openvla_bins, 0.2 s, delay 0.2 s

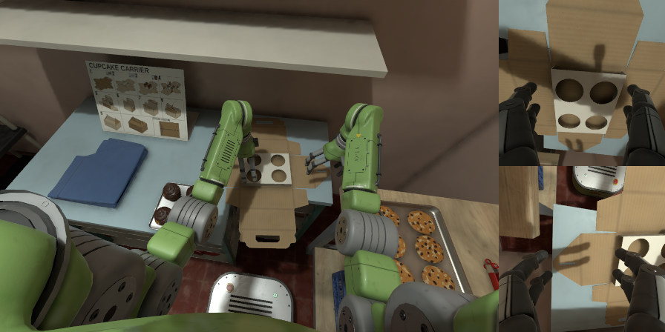R 275 10 771, -14 54 83, -99 -7 -12, 101, tips 18 -59 147, 18 58 147, -18 58 147, -18 -57 147. L -1 -13 806, 14 53 84, -3 -84 54, 126, tips 18 76 146, 18 -76 145, -18 -76 145, -18 77 145. Base. Head 8 57. Camera 747, 0 -54 -84

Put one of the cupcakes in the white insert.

128 128 128 128 128 128 154 128 132 128 128 123 125 128 123 125 128 134 122 99 141 115 125 111 111 220 128 127 128 128 134 128 128 134 128 128 122 128 128 128 128 128 128
